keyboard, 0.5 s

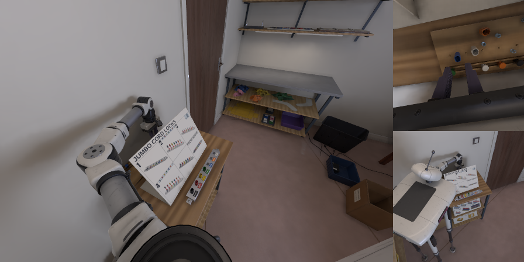R -258 565 591, 1 100 -1, -42 -1 -91, 25. Base. Camera 676, 0 66 75, 100 0 0

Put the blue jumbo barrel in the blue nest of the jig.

> d1 f44 w1
